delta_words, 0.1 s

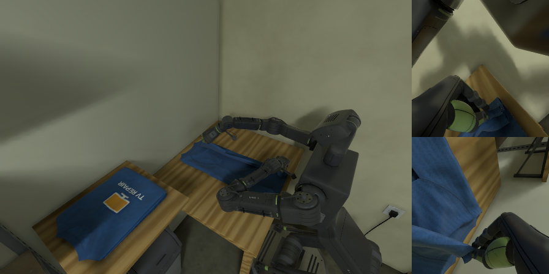R -16 818 1036, -35 70 62, -71 24 -66, 0, tips 15 38 125, 22 51 126, 4 47 126, -12 47 122, -27 49 109. L 439 881 820, 17 95 26, -67 31 -67, 0, tips 16 -40 124, 23 -52 126, 3 -49 125, -12 -47 121, -28 -49 109. Base. Camera 1745, -1 60 80, 100 2 0

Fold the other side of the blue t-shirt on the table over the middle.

R left 12 down 18 near 20 tipaway 2 ccw 2t501518494i499490496m501496498r500500500l499501500 L left 5 down 8 near 8 tipaway 1 tipright 1t503471486i496521491m501507495r500500500l500500500 B500500500
